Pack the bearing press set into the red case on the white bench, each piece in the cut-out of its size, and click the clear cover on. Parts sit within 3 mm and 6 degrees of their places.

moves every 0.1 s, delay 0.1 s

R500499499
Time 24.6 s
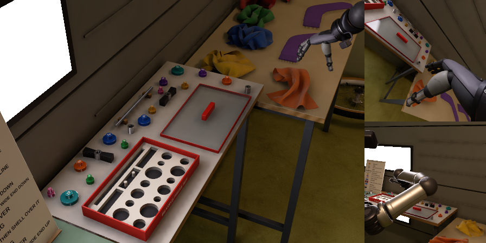C538 R603678548500600500420500560080t513490603i518589604m503590605r489590602e680636584

hold
Ri501500500r500491501
R500500499m501500500r500464495
Ri502500500m502500500r502447473
Rr502458456
hold
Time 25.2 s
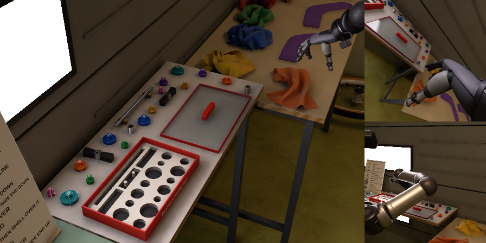C538 R603678548500600500420500560080t513490603i519589604m504590605r489552595e680636584

hold
Rr500499494
Rr500500496
R500496499
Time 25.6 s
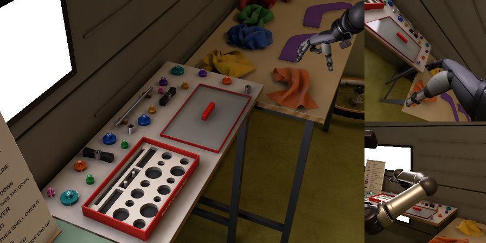C538 R603678548500600500420500560080t513489603i520589604m505590605r491533559e680636584

R500489499e500491500
R500481499e500482500
R500475499e500475500
R500476498e500474500
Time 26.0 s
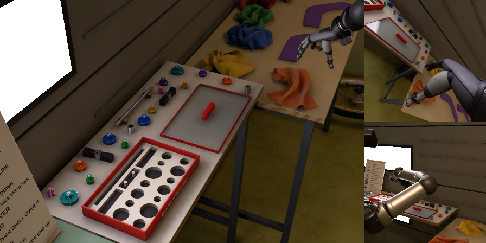C538 R603675548500600500420500560080t513489603i520589604m505590605r491534556e680634584

R500481499e500480500
R500490499
hold
hold
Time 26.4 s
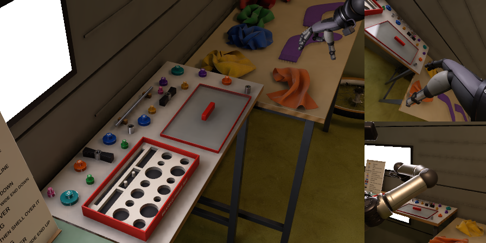C538 R603669548500600500420500560080t513489603i520589604m505590605r491534556e680627584

hold
B501501500
B503505501
B507511502
B511517504
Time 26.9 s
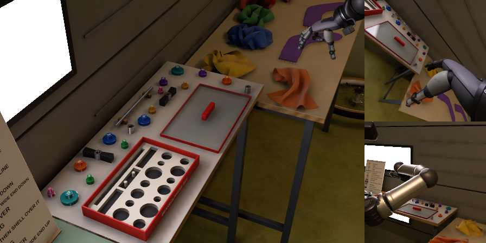C538 R602669548500600499420500560080t513489603i520589604m505590605r491534556e679627583

B516524505
B519530506
B523536507
B526541508
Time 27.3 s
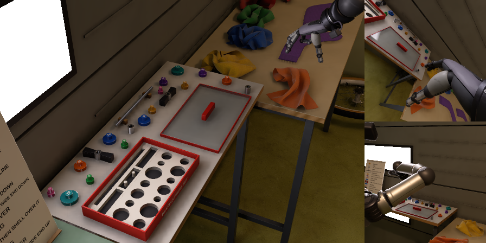C538 R590669542500600500419500559080t513489603i520589604m505590605r491534556e666626579

B529545509
B531549510
B534553511
B536556512
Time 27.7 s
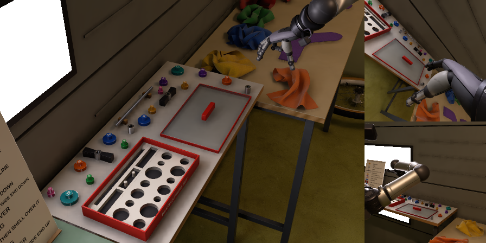C538 R567669531500600500418500557080t513489603i520589604m505590605r491534556e642626570

B537557512
B537559512
B538560512
B538560512
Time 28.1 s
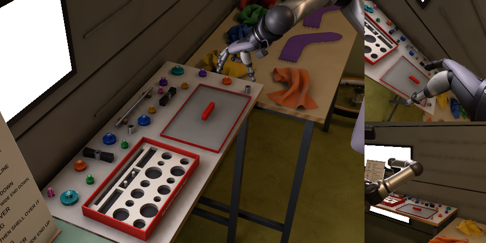C538 R537669516500600500416500554080t513489603i520589604m505590605r491534556e611627557

B538559512
B537557512
B535555512
B533552511
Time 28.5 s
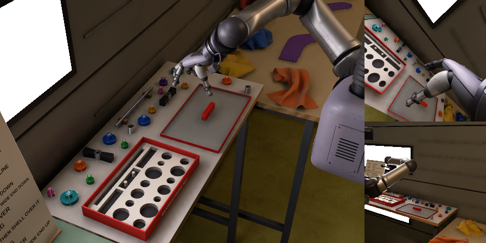C538 R507669499500600500414500550080t513489603i520589604m505590605r491534556e580627543

B531549510
B529545509
B526540508
B522534507
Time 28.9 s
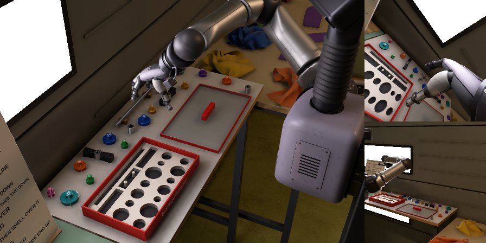C538 R483669483500600500412500548080t513489603i520589604m505590605r491534556e555627530

B518529506
B515523505
B511517503
B507511502
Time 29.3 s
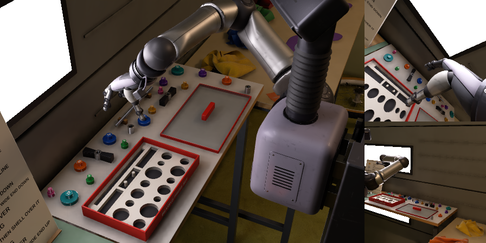C538 R469669474500600500411500546080t513489603i520589604m505590605r491534556e539626522

hold
hold
hold
hold
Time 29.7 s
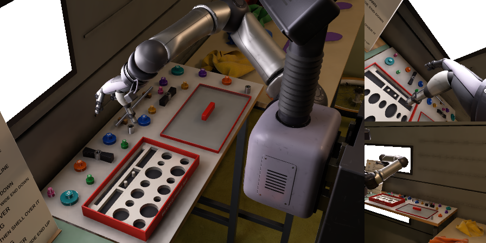C538 R466669472500600500411500546080t513489603i520589604m505590605r491534556e536626520

hold
hold
hold
hold
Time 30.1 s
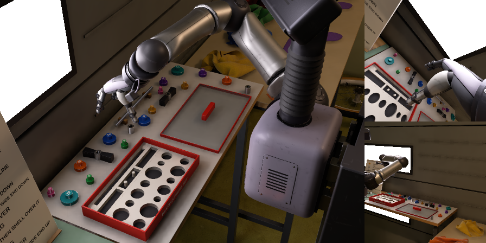C538 R466669472500600500411500546080t513489603i520589604m505590605r491534556e536627520

R501504510t500504501i500494501m500496500
R500509523t500512501i500485501m500488500
R500516540m500488500
R500521552500499500500t500512500i500489500m500488500
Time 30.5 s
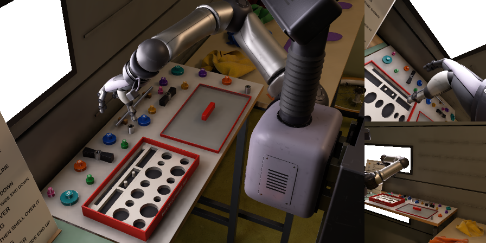C538 R466670477500600500411500546070t513497605i520578606m505582605r491534556e538628522

R500524560t500511500i500489500m500488500
R500526562t500513500i500488500m500488500
R500526563t500513500i500489500m500488500
R500527562501499500500t500511500i500492500m500488500e528526520
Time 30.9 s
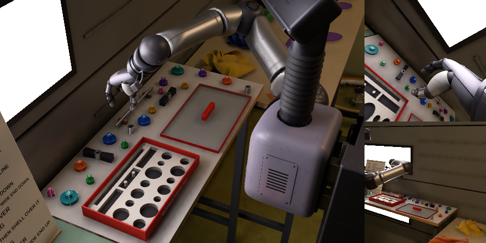C538 R466679497500600499411500545041t513511605i520564606m505567605r491534556e547635531

R500527562t500510500i500494500m500495500
R500529562t500503500i500496500m500495500
R500529562t500503500m500497500
R500530561t501507499i500495499m500495499r500500499
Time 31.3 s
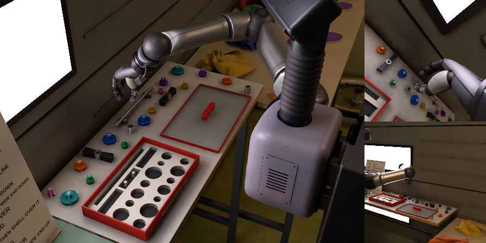C538 R466688519500600500410500544024t513521605i520557606m505558605r491534556e556643537

R500531560500499500500t500502500i500499500m500498500
R500533560
R500534559m500501500
R500537557
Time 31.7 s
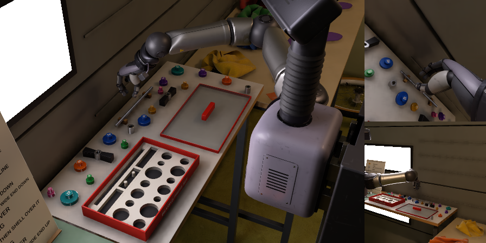C538 R466700540501600499410501543019t513524605i520555605m505555605r491534555e561649539

R500539551501500501500
R500540544
R501536531
R500529518e495516500
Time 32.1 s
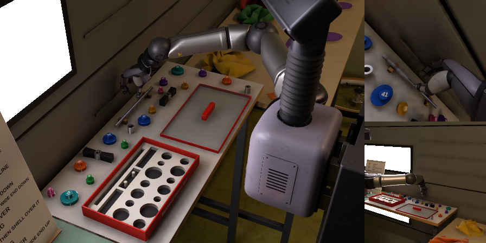C538 R466713557500600500410500543020t513523605i520555606m505556605r491534555e560654540

R500517508
R500508502
R500501500500499500500
hold
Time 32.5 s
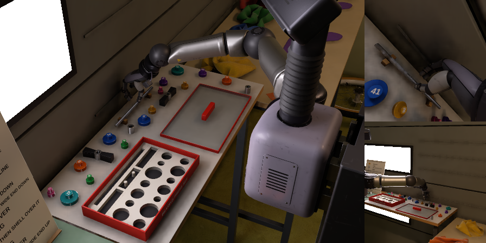C538 R466720561500600500410500543020t513523605i520555606m505556605r491534555e559658540

hold
R500499498
hold
R501499498
R502500495
R502503493
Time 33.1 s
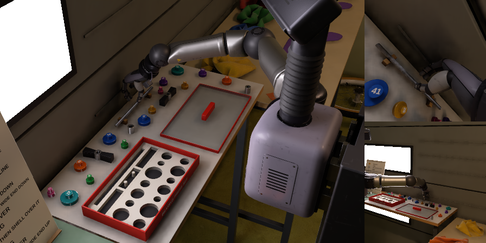C538 R466719561500600500409500542020t513523605i520555606m505556605r491534555e559658540

R502506493
R501510495
R501512497
R500512498
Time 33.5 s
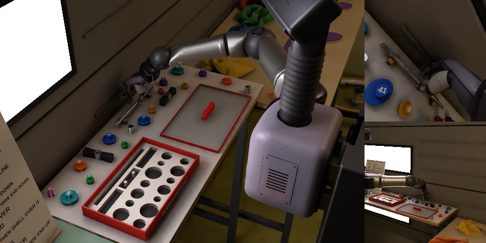C538 R466721559500600500409500542020t513523605i520555606m505556605r491534555e559659540

R500509499
hold
hold
hold
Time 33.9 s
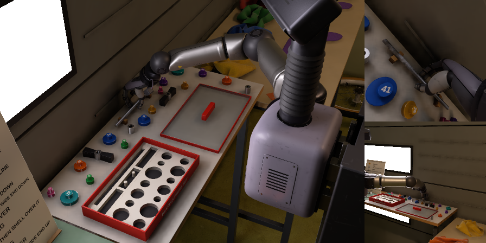C538 R466725559500600500409500542020t513523605i520555606m505556605r491534555e559660540

hold
hold
hold
R501498498
R501497498
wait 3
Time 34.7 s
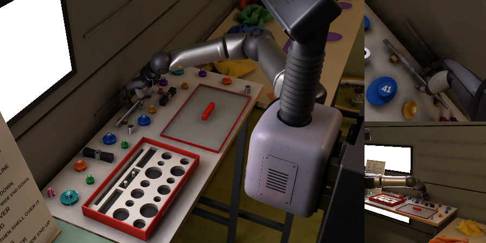C538 R466725559500600500409500542020t513523605i520555606m505556605r491534555e559659540

R499500499
hold
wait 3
Rt500506500i500494500m500495500
hold
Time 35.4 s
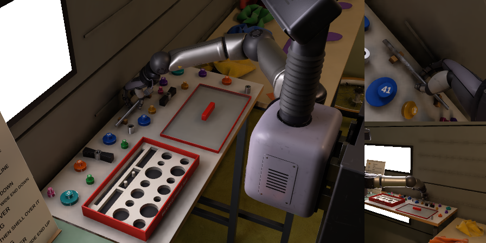C538 R466725559500600500409500542020t513523605i520555606m505556605r491534555e559660540

Rt500506500i500494500m500495500
R500499499t500505500i500494500m500495500
Rt500505500i500499500m500495500
Rt500500499i500500499m500495500
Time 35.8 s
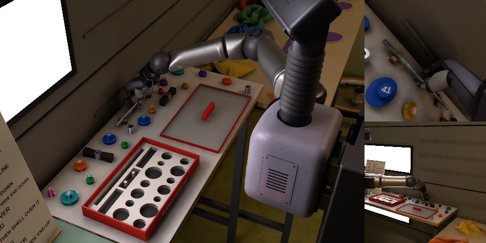C538 R466725559500600500409500542008t513529605i520549606m505550605r491534555e559660540

Rt500505498i499495498m500499499
Rt500508497i499493498m500498498r500500498
Ri499495499m500499498
Rr500500497
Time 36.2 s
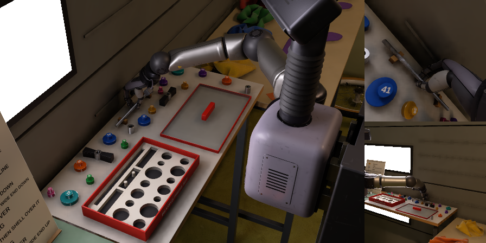C538 R466725559500600500409500542006t513529605i520548606m505548605r491534555e559660540

R500495499t501508498m500498499
R500487499r500500498
R501478495501500501500r500500498
R501471486502500503500
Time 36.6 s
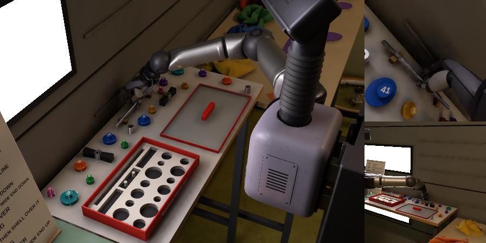C538 R466724559500600500409500542006t513530605i520548606m506549605r491534552e559659540

R501470474502500505500
R502476461503501506500r500501499
R502485452503501506500
R502492447503500507500
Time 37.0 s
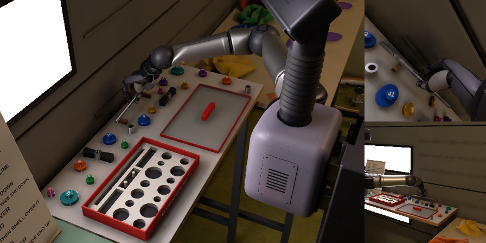C538 R466715552496600502410495542006t513530605i520548606m506549605r491534550e563656541

R501496445503500507500e503505501
R501498444503500507500e498506500
R502499444503501507500
R502499444503500507500
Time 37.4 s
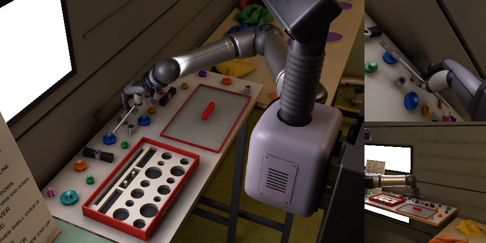C538 R466713534488599506411486543006t513530605i520548606m506549605r491535550e564656541

R502499444503500507500
R502499445503500506500
R501499445503500506500
R501500445503501507500e470509492
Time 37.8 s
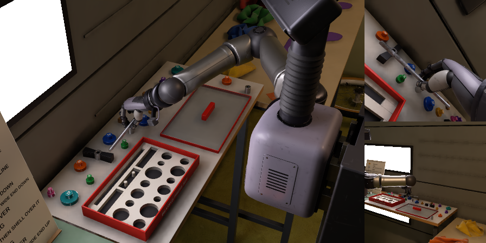C538 R466713516480597510412478542006t513530605i520548606m506549605r491535550e559657540

R502500444503501507500e466510489
R502499444503500507500
R502500445503500507500
R502502446503500506500e459513478
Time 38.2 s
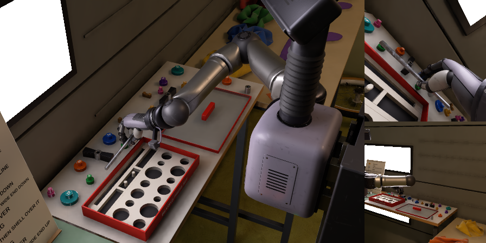C538 R467713497472595514415469542006t513530605i520548606m506549605r491535550e548660537

R502505450503500506500
R501509456503500506500
R501513466503500505500
R501515478502500504500
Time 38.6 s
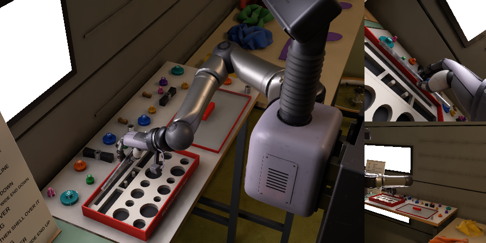C538 R467715480465592517417461541006t513530605i520548606m506549605r491535550e535664529

R501513488
hold
hold
hold
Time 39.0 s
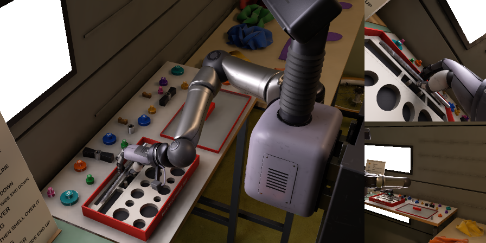C538 R467719475462591519419458540006t513530605i520548606m506549605r491535550e530668525

hold
R500501499500502500500
R500502499499503501500
R499504499498504501500t502507498m499497499r500501499
R499504499498503501500
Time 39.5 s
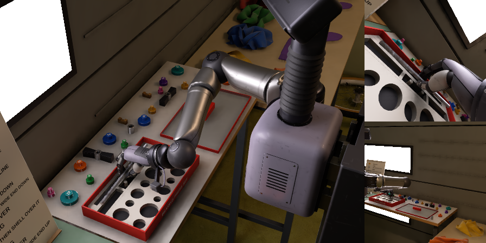C538 R467720475462591519419458542006t513530605i520548606m506549605r491535550e529669525

R500504500
R500505500
R501505499
R500504499
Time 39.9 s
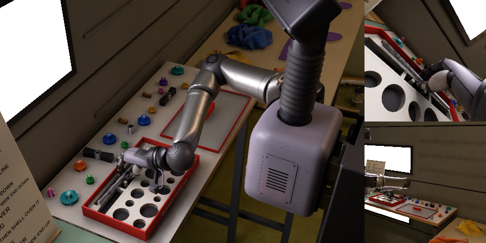C538 R466722475462591518421458544006t513530605i520548606m505549605r491536549e529670524

R500502499
R500501499
hold
hold
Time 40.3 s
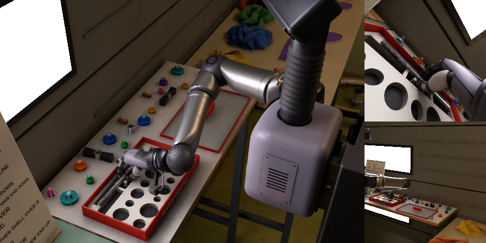C538 R466723475462591518421458545006t513530605i520548606m505549605r491536549e529671524

R501499499
hold
hold
R500499500
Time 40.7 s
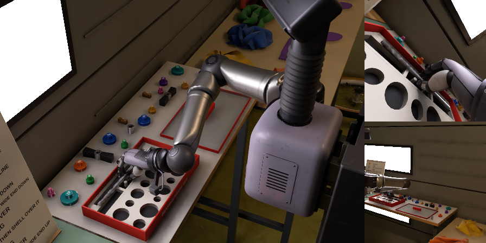C538 R467723475462591518421458544006t513530605i520548606m505549605r491536549e529671524

hold
R500500500
hold
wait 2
R500500499t500505499i500497499m500498499
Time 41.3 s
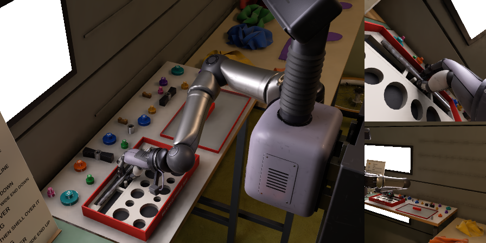C538 R467723475462591518421458544006t513530605i520548606m505549605r491536549e529670524

Rt500502500i500499500m500499500
Rt500499500i500501500m500501500
Rt500498500i499502500m500502500
Rt500497500i500503500m500504500
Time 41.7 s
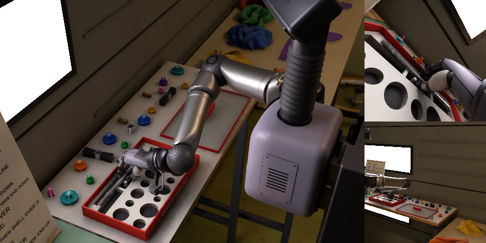C538 R466723475462591518421458544008t513529605i520549606m505550605r491536549e529671524

Rt500496500i500504500m500504500
Rt500498500i500504500m500502500r500499502
Rr500499504
hold
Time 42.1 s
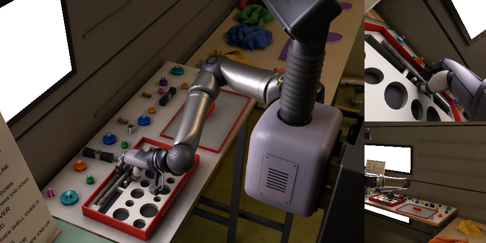C538 R466723475462591518421458544014t513526605i520553606m505553605r491535550e529671524

hold
R501499499500500501500
R503495498504498505500
R505491497508496509500
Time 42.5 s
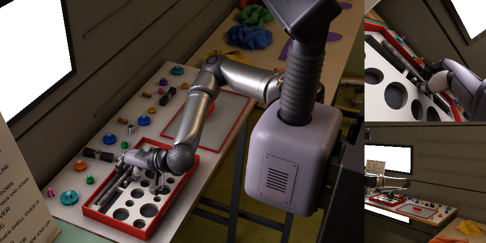C538 R467723475461590518421457544015t513526605i520554606m505553605r491535553e529671524

R503491498509496511500r500499501e498502498
R500494499507498511500i500499499r500499502
R497497501505500510500
R496497501504500508500r500500502
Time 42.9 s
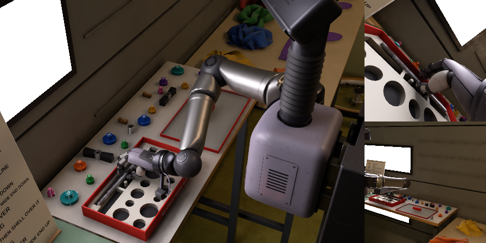C538 R467720475450583525426444537015t513526605i520553605m505553605r491534554e529671524

R495497502503500506500
R494497502
R493499503
R493500503
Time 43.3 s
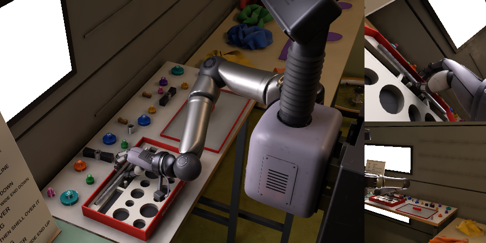C538 R465719476445579527430438535015t513526605i520553605m505553605r491534555e528671523

hold
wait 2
R500499499
hold
hold
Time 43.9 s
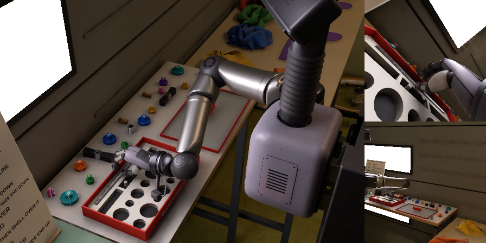C538 R463719477445579527430438535015t513526605i520553605m505553605r491534555e528671523

R499492500499502499500t500492499i500508500m501508500
R498484501498505498500
R495483504495511497500t500494500
R492487507492516496500m500502500
R489492510490519496500
